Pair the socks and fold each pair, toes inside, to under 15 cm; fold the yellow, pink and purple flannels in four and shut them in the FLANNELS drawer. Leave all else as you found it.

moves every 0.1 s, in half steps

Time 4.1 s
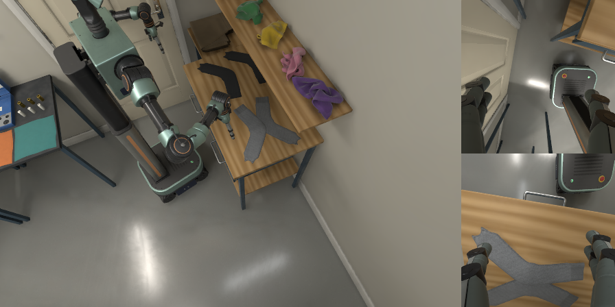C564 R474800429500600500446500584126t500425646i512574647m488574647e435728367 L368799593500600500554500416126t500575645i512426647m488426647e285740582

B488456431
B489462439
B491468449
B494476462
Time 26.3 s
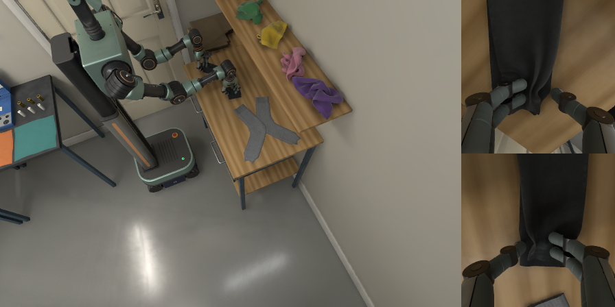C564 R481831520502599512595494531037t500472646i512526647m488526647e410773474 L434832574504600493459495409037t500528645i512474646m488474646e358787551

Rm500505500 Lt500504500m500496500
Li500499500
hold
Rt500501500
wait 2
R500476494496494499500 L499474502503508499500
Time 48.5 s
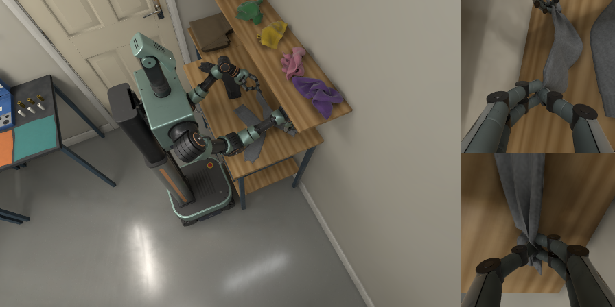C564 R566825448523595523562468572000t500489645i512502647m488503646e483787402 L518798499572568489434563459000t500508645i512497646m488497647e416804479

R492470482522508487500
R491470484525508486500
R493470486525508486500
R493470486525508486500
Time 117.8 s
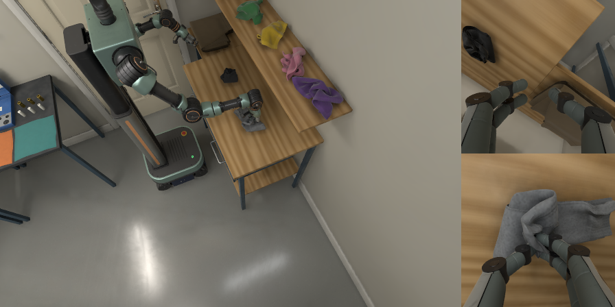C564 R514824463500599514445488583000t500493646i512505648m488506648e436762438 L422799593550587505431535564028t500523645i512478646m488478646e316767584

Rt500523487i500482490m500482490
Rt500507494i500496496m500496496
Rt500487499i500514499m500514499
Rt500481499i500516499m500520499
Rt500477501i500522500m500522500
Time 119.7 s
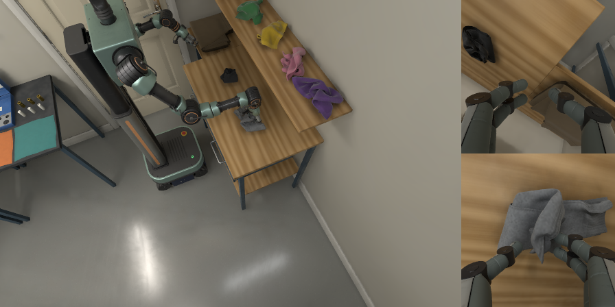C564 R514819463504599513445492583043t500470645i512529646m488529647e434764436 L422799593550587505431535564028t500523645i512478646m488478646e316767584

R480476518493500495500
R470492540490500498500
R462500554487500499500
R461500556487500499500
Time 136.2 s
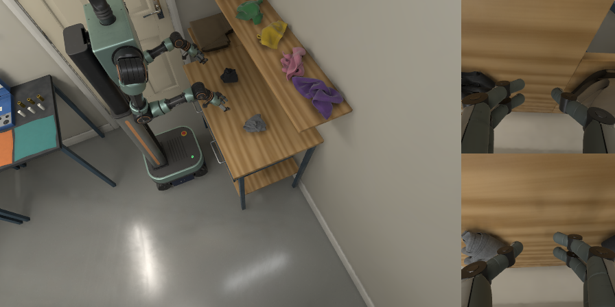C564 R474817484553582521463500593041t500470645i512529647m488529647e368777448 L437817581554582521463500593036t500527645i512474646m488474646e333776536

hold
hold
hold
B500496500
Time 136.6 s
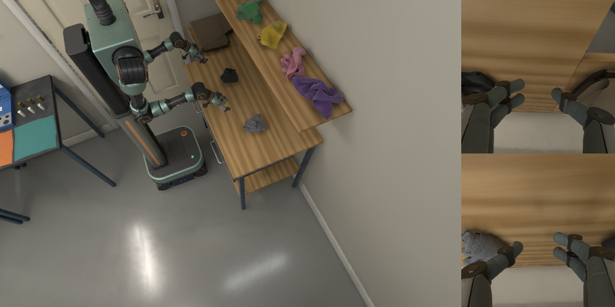C564 R475817485553582521463500593041t500470645i512529647m488529647e368777448 L437817581554582521463500593036t500527645i512474646m488474646e333776536

B500485500
B500469500
B500455500
B500446500
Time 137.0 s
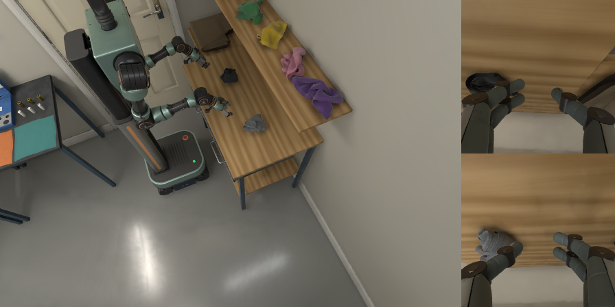C564 R479817472553582521463500593041t500470645i512529647m488529647e372777437 L442817569554582521463500593036t500527645i512474646m488474646e338776525

B500442500
B500445501
B500453501
B500466500
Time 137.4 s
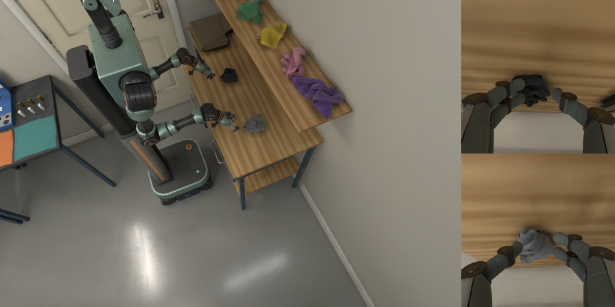C564 R488817450553582522463499593041t500470645i512529647m488529647e381777416 L450817546553582522463499593036t500527645i512474646m488474646e346776504

B500481500
hold
hold
hold
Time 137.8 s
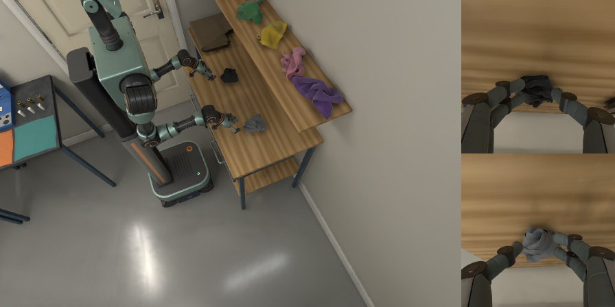C564 R489817449553582521463500593041t500470645i512529647m488529647e382777412 L450817545554582521463500593036t500527645i512474646m488474646e347776500

hold
hold
L500496494
hold
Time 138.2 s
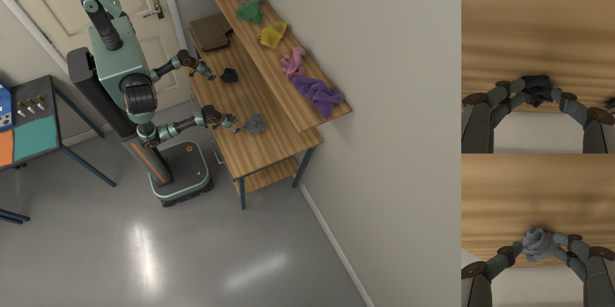C564 R489817448553582521463500593041t500470645i512529647m488529647e382777411 L451817544554582521463500593036t500527645i512474646m488474646e348776499

hold
hold
R505518504t500505500i500495500m500495500 L511518504t500498500i500501500m500501500
R512538507 L524538505t500491498i500506499m500507499
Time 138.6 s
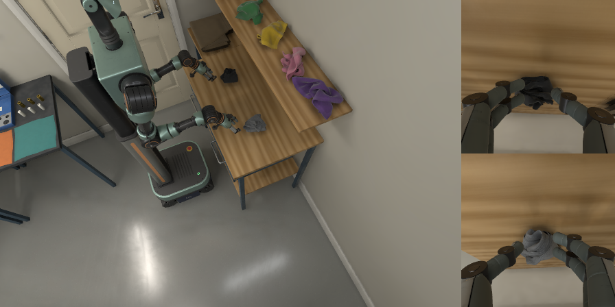C564 R489820449553582521463500593037t500473645i512527647m488527647e383777411 L452820545554582521463500593034t500526645i512474646m488474646e348777500

R515546510t500505500i500495500m500495500 L531546508t500498500i500501500m500502500
R515544510500502500500t500505499i500496499m500496499 L529544507t500490497i500507498m500508498
R512532509t500501500i500499500m500499500 L521530506t500502501i500500501m500500501
R508518507 L513518505i500500501m500499501
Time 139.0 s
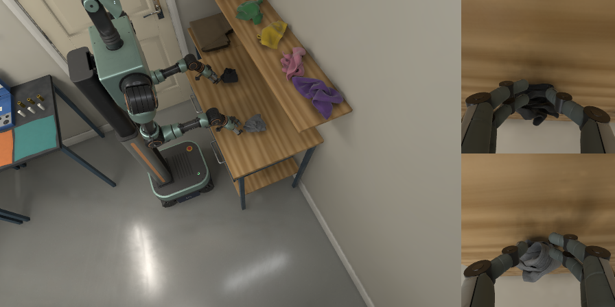C564 R493828451553582521464500593029t500477645i512523646m488523646e387777412 L458828547553582521463500593025t500520644i512478646m488479646e353778503

R507510505 L511510504
R509510506 L511510504
R510510506 L511510504
R510510506 L514510503
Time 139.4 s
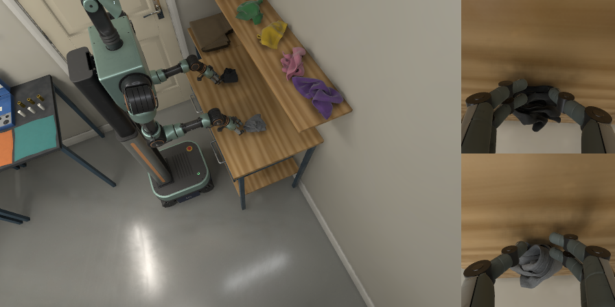C564 R495831452553582521464500593030t500476645i512523647m488523647e389778413 L461831548553582521463500593029t500524645i512477647m488477647e356778505

R518504509 L519506505
R524500509 L524500509
R528498511 L526498510
R528498511 L528496511
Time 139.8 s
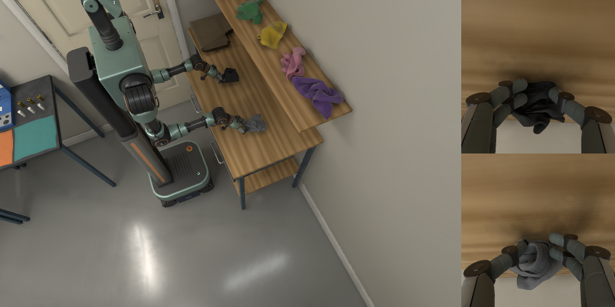C564 R500831455553582521464500593030t500476645i512523647m488523647e394778414 L466831550554582521463500593029t500524645i512477647m488477647e360778508

R528498511 L528498511
R528498511 L528498511
R530498512 L528498511
R528498511 L528498511
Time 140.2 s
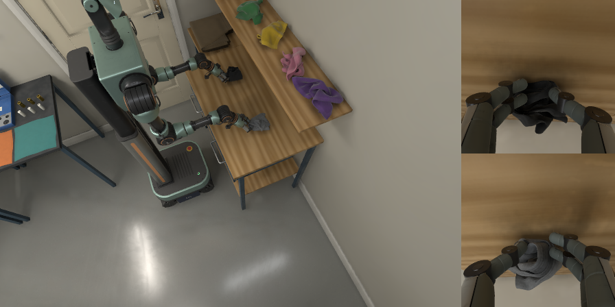C564 R507831457553582521464500593030t500476645i512523647m488523647e401778416 L473831552554582521463500593029t500524645i512477647m488477647e366778511

R528498511 L530498512
R528498511 L528498511
R528498511 L526498510
R528496511 L526498510
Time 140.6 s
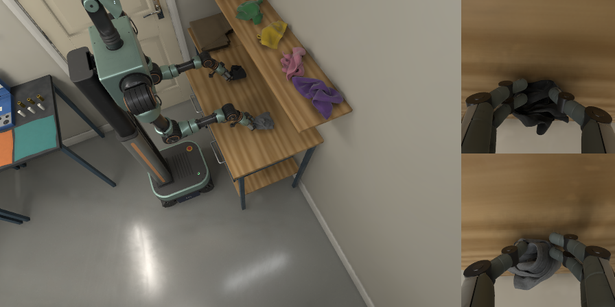C564 R513831460553582521464500593030t500476645i512523647m488523647e407778418 L479831555553582521463500593029t500524645i512477647m488477647e372778514

R528496511 L528496511
R528498511 L528498511
R528500511 L528498511
R528498511 L528498511
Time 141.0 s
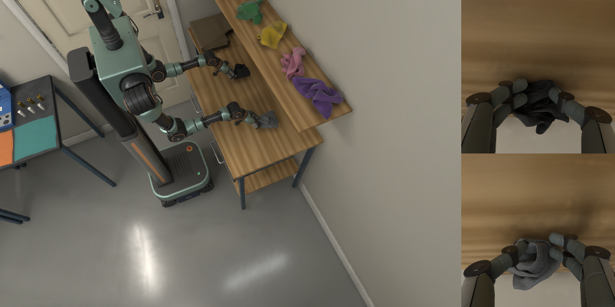C564 R520831462553582521464500593030t500476645i512523647m488523647e414777419 L485831557553582521463500593029t500524645i512477647m488477647e378776517

R528496511 L528498511
R528496511 L528498511
R528498511 L528496511
R528498511 L528496511
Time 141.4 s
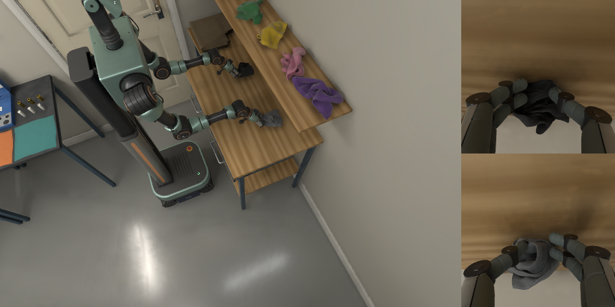C564 R526831465553582521464500593030t500476645i512523647m488523647e421775421 L492831560553582521463500593029t500524645i512477647m488477647e385774520

R528498511 L528498511
R528498511 L528498511
R528498511 L528496511
R526496510 L524496509
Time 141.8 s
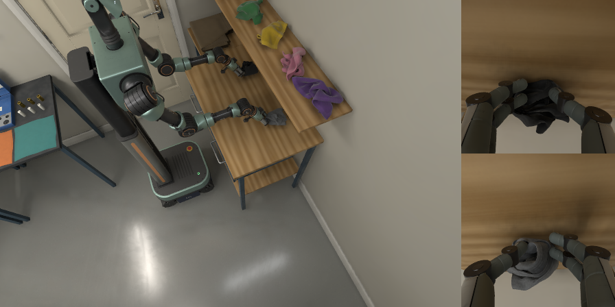C564 R532831467553582521464500593030t500476645i512523647m488523647e427773423 L498831562554582521463500593029t500524645i512477647m488477647e391772523

R515496506 L515498506
R504498501
hold
hold
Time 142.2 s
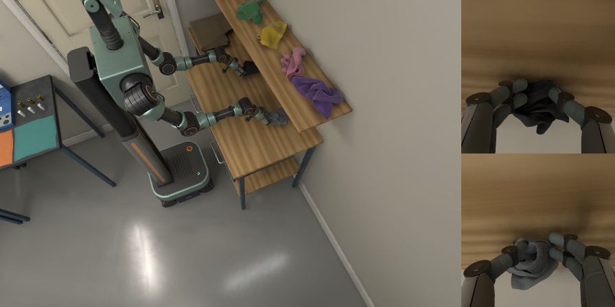C564 R534831468553582521464500593030t500476645i512523647m488523647e430772424 L499831563554582521463500593029t500524645i512477647m488477647e393770524

hold
hold
hold
hold
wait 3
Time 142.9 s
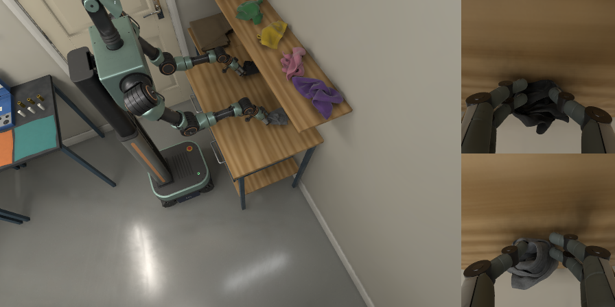C564 R534831468553582521464500593030t500476645i512523647m488523647e430772424 L499831563554582521463500593029t500524645i512477647m488477647e393770524

R483498493t500494500i500506500m500506500 L483498493t500506500i500494500m500494500
R468498488t500493500i500507500m500507500 L468496488t500508500i500493500m500493500
R459496484t500494500 L459496484t500506500
R459494484 L461496485
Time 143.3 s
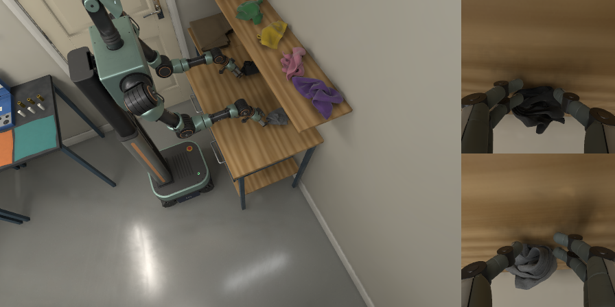C564 R528831465553582521464500593043t500470645i512530647m488530647e424774422 L493831560554582521463500593042t500530646i512471647m488471647e388773522

R461498485 L461498485
R463494484 L460496487498500499500
R465468474501500498500 L454484491493494497500
R466440461 L445470498485488494500
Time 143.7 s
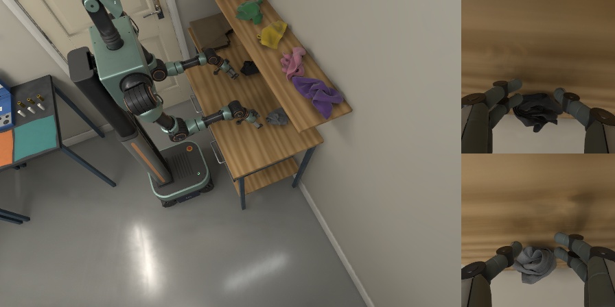C564 R520827461554582521464500593044t500469645i512530647m488530647e416777419 L484829558554582520461504592043t500531646i512470647m488471647e379776519

R464426454501500496500 L438462499481484493500
R465422452 L438462499480482492500
R466424455501500498500 L440464500480482492500
R469424458501500496500 L444466502480484492500
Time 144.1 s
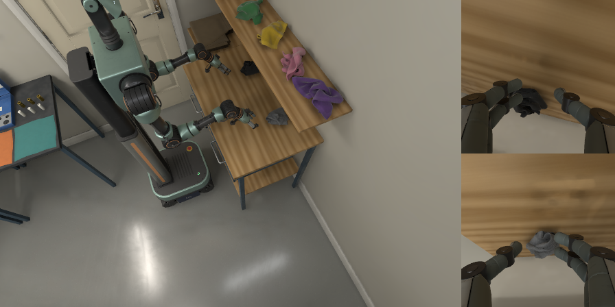C564 R513810451556580522464500593044t500469645i512530647m488530647e408779411 L471821558557581515450520584043t500531646i512470647m488471647e366779520

R479418470501500496500 L449468499479482494500
R491410486501500496500 L454470497481480495500
R497404492501500496500 L457470496481478495500
R498406493501500496500 L458472497481478495500
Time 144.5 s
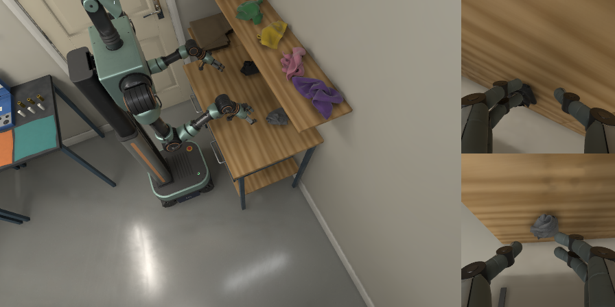C564 R511791447558578523464500593044t500469645i512530647m488530647e409779407 L462815557558580511439534572043t500531646i512470647m488471647e355779523

R498404493502500494500 L458470498479478494500
R496406494 L456472498479480494500
R494406493501500496500 L457472496481480495500
R496402494502500494500 L457470496480478496500
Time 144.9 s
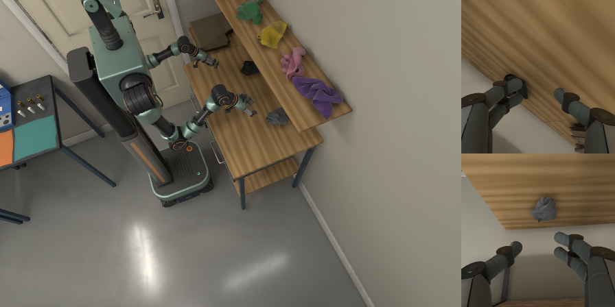C564 R510771446561576524464500593044t500469645i512530647m488530647e418777407 L453809557560580509431546556043t500531646i512470647m488471647e344777529

R497404492 L458470497478478496500
R496412494501500496500 L461472495481480495500
R498444495 L474482496489488496500
R497478497
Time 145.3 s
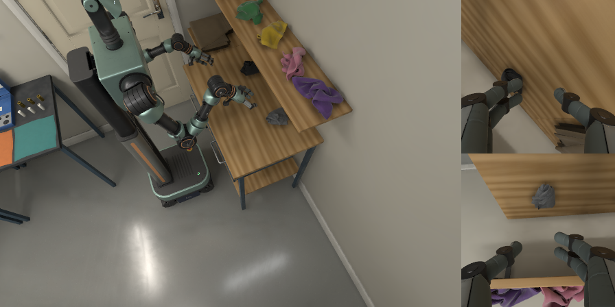C564 R510757445562574524464500593044t500469645i512530647m488530647e428774408 L447805556561579507427554542043t500531646i512470647m488471647e334773536

hold
hold
R500500500
hold
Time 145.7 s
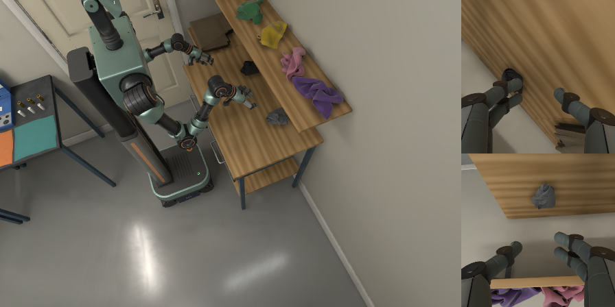C564 R510757445562574524464500593044t500469645i512530647m488530647e428774408 L447805556561579507427553542043t500531646i512470647m488471647e334773536

R498496499 L498494499
R496486499e499488504 L498484499e502488501
R498472499e497472503 L498472499e502472501
R498458499e499460502 L498458499e502460501
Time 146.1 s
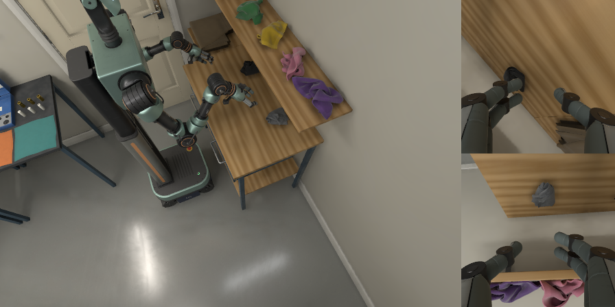C564 R510753446562574524464500593044t500469645i512530647m488530647e428772409 L447801556561579507427553542043t500531646i512470647m488471647e334770536

R497448497e506456502 L498450499e503458503
R497444497e509454504 L498446499e504456506
R498450499e505456504 L498450499e503458503
R498456499e501458503 L498456499e502458501
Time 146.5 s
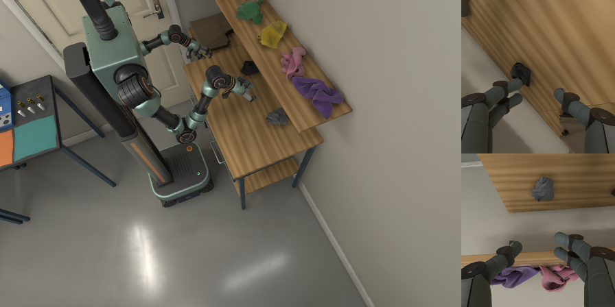C564 R510742445562574524464500593044t500469645i512530647m488530647e430762409 L447790556561579507427553542043t500531646i512470647m488471647e334761537

R498458499e499458502 L498458499e503460499
R499460497e498460499 L498458499e503460499
R499460497e498460499 L498458499e503460499
R498456499e499458502 L499456497e503458499
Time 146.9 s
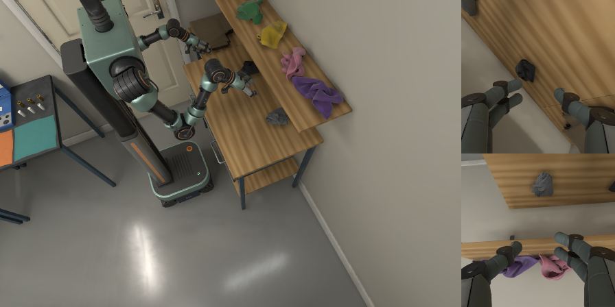C564 R510734445562574524464500593044t500469645i512530647m488530647e430753409 L447781556561579507427553542043t500531646i512470647m488471647e334752537

R498456499e499458502 L499456497e503458499
R498458499e497458501 L498458499e503458499
R497460497e496458499 L498460499e501458498
R497464497e492460499 L498464499e501458496
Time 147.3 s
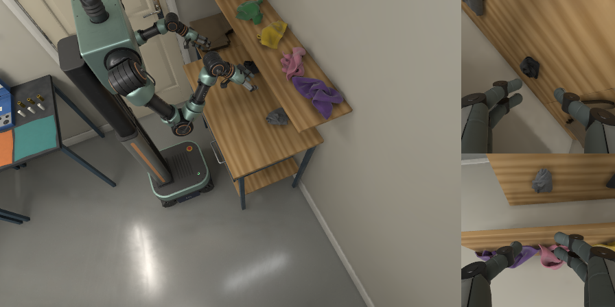C564 R510725445562574524464500593044t500469645i512530647m488530647e429744409 L447773556561579507427553542043t500531646i512470647m488471647e334743537

R498476499e490470498 L498476499e500468494
R498490499
hold
hold
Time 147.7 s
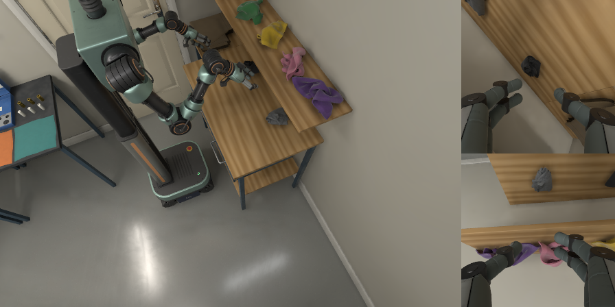C564 R510723445562574524464500593044t500469645i512530647m488530647e428741408 L447771556561579507427553542043t500531646i512470647m488471647e334739536

hold
hold
B501502500
B505509500
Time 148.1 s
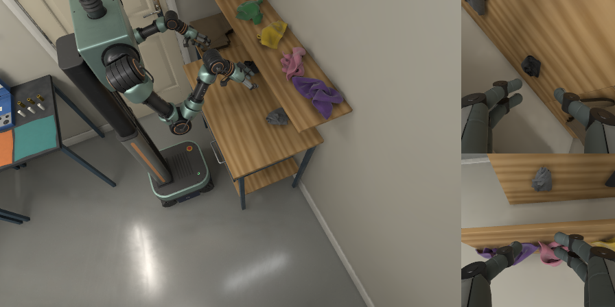C564 R510723446562574525464500593044t500469645i512530647m488530647e428741409 L447771557561579507427553542043t500531646i512470647m488471647e334739536

B511520500
B518533500
B524544500
B527551500
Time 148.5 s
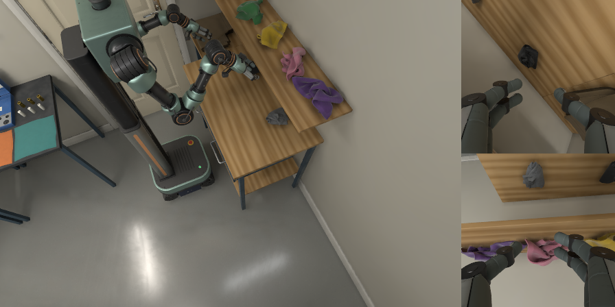C564 R512723461562574525463499593044t500469645i512530647m488530647e430741423 L449771573561579507427553542043t500531646i512470647m488471647e336739550

L499502508 B530556500
B529554500
B527550500
B523544500
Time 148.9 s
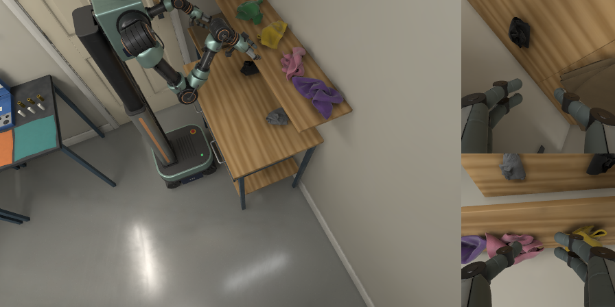C564 R515723489562574524464500593044t500469645i512530647m488530647e433741448 L452771600561579506427554542043t500531646i512470647m488471647e339739576

B518533500
B512522500
hold
hold
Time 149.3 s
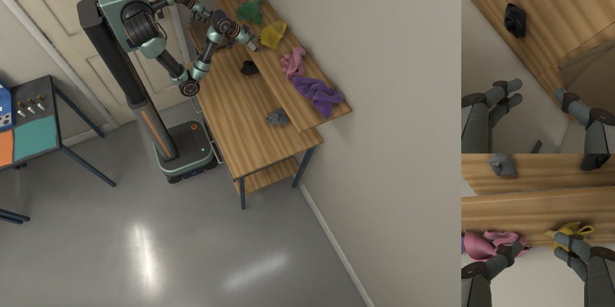C564 R516723498562575524464500593044t500469645i512530647m488530647e435741459 L453771609561579506427554542043t500531646i512470647m488471647e340739587

hold
hold
hold
hold
